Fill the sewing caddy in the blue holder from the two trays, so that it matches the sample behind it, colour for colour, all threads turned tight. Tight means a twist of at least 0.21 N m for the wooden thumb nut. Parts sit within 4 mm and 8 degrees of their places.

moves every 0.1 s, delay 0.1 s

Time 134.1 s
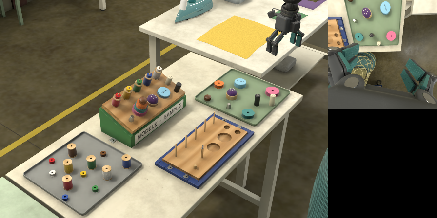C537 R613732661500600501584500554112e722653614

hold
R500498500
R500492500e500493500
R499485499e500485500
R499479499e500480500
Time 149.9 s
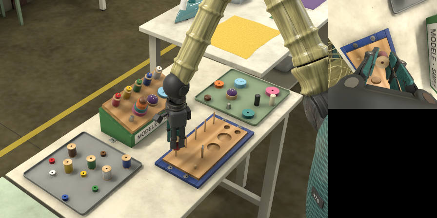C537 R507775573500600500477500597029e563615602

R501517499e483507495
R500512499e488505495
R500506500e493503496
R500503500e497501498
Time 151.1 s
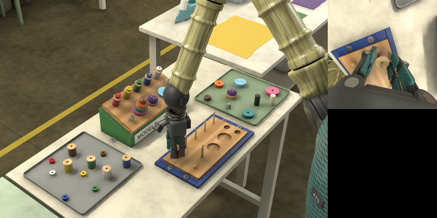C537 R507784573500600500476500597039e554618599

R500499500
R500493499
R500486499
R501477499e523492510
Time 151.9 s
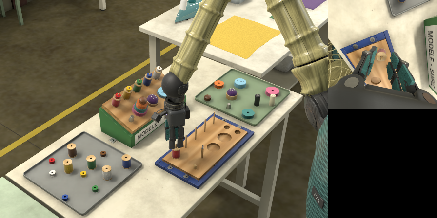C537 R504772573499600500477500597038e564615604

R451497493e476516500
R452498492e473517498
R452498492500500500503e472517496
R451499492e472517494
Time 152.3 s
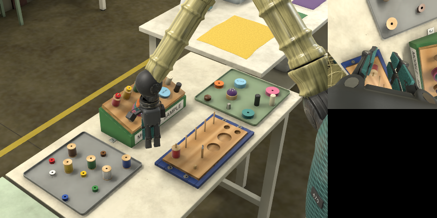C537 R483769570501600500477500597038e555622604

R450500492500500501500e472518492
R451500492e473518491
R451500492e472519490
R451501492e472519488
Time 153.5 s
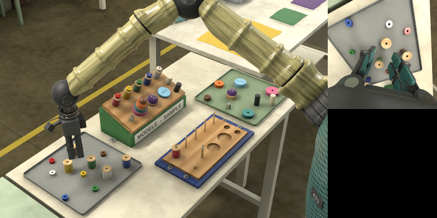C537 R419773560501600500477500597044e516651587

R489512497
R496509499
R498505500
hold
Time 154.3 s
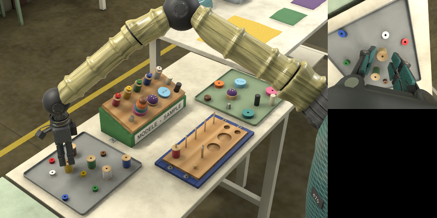C537 R413779559500600500477500597044e511657583

R500517500
R500516499
R501511499e497508503
R501506499e499505504
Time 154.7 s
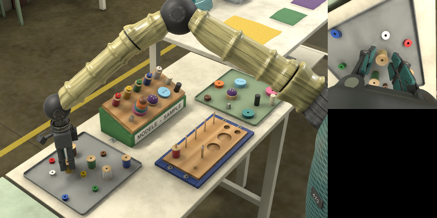C537 R413786560500600500477500597044e509660582

Re500502501
hold
hold
R500499500500500500460
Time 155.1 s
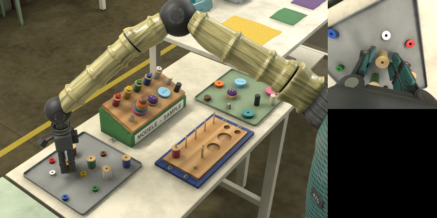C537 R413787559500600500477500597044e509662583

R500499500500500500460
R500499499500500500460
R501500499
R501499500
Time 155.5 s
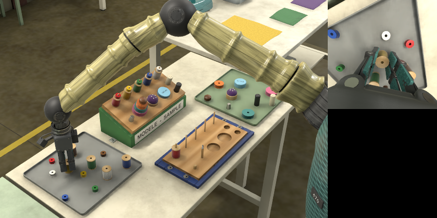C537 R413787559500600500477500597029e509662583

R501492500
R501485500
R506476500
R513470500500499500500
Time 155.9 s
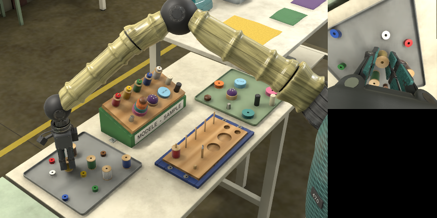C537 R413784560500600500477500597029e510660583

R526466503
R539468505500499500500
R547475506500499499500e533468523
R550481507500499499500e534472524
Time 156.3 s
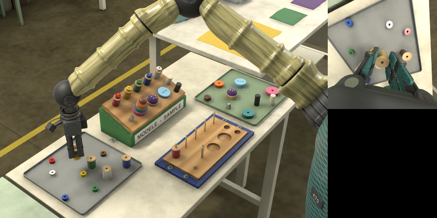C537 R424771561499600500475500597029e520646589

R551488508500499499500e534475522
R552492509e533477520
R553494510500499498500e533479519
R554495511500498498500e534481518
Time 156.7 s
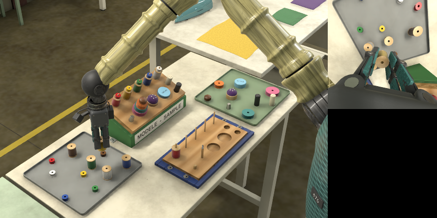C537 R446765565499600500474500597029e536634599

R553498512e534483517
R552499513500499499500e534484516
R552500514e535485515
R552500514501499499500e535486513
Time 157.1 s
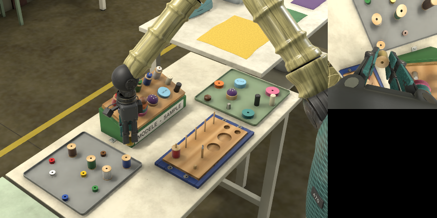C537 R469764570499600500472500596029e551626607

R552500514e536486512
R552500515500499499500e535484507
R551501516500498499500e529475490
R549501516e521467473
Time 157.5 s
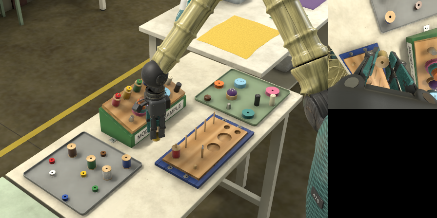C537 R492764576499600500470500595029e568620612

R542501514e513470468
R534502512e507476470
R525503510501499499500e502483475
R517503508e499489481
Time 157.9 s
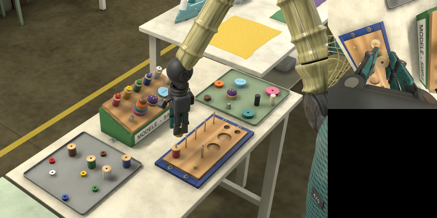C537 R511765582500600500469500595028e575607600

R510503504e496493486
R505502501e495496490
R502501501e497498494
Re499499499
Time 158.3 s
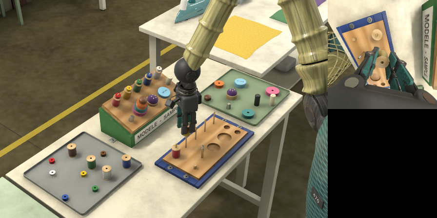C537 R516767585500600500468500595028e574604593

hold
hold
hold
hold
R500501499
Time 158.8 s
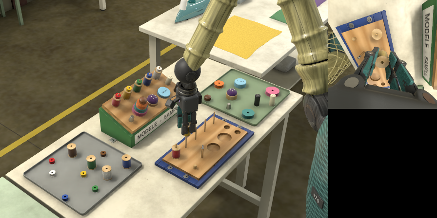C537 R517767585500600500468500595028e573604593

R500503499
R500504500
R500505500
R500507500
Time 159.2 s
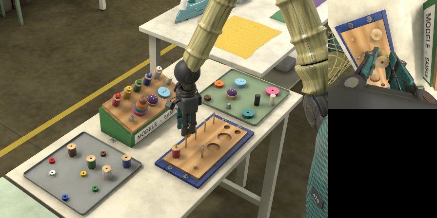C537 R516768585500600500468500595028e572604593

R500509499
R500513499
R500517500500500501500
R501520500
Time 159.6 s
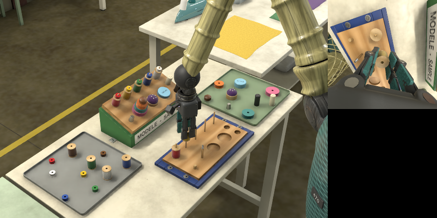C537 R516774585500600500468500595028e567606592

R501520499
R500517499
R500512500
R501507500
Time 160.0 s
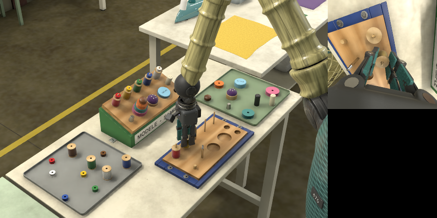C537 R516782585500600500468500595028e557611590

R501503500
hold
hold
R500500499500500500510
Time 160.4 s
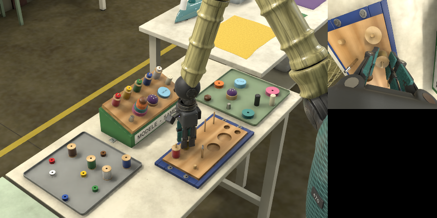C537 R516783585500600500468500595028e554612589

R500500499500500500509
hold
hold
R500496500
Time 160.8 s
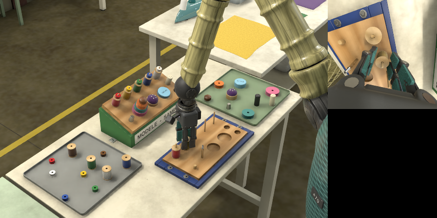C537 R516784585500600500468500595038e554612589

R500490500
R501481500
R501472499
R491472495
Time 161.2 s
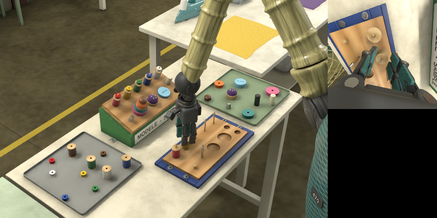C537 R516778585500600500468500595038e559609590

R473479488e508498505
R458489484e490506502
R452496483
R452498482
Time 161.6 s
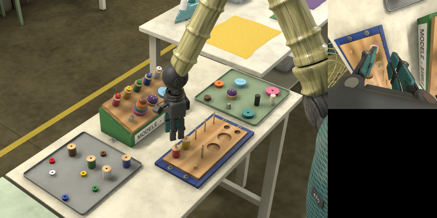C537 R503770580500600501468499595038e564607591

R452498482
R452499484500500500503
R451500486e474517498
R450500487499500501503
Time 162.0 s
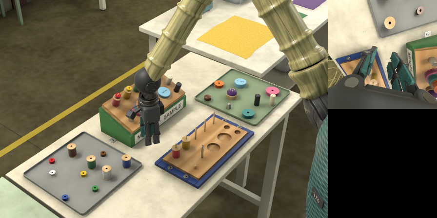C537 R482769573501600501468499595040e551613588

R450500488
R451502488
R451503489
R451505491
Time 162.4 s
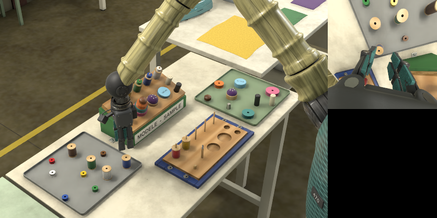C537 R459769567501600500468500595041e539622586

R451507493
R456510494e473526493
R464512495e477524495
R475513497e482520495
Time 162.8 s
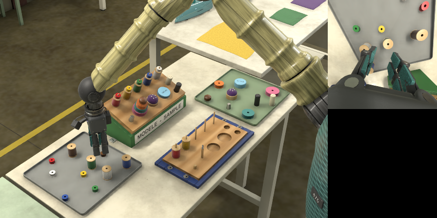C537 R439773564501600500468500595041e526632582

R485513499e487515496
R492511500e492510498
R497507499e495506499
R500503499e499502500
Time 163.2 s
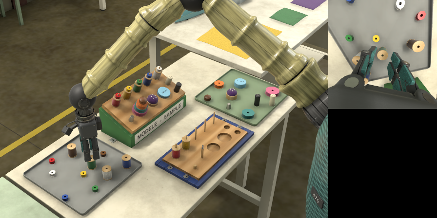C537 R433778564500600500468500595041e520640580

Re499501500
hold
hold
hold
R500507500
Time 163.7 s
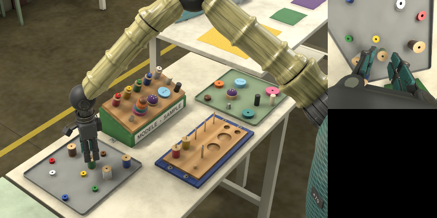C537 R433779564500600500468500595041e520640580

R500513500
R500517500
R500516500
R501511500
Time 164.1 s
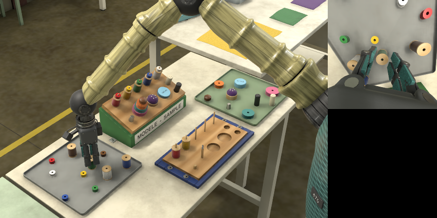C537 R432785564500600500468500595041e517643580

R501505499
R501501499
hold
R500500500500500500460
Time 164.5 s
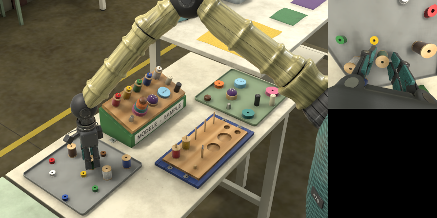C537 R433787564500600500468500595041e516645580

hold
hold
hold
R501498499
R501492499
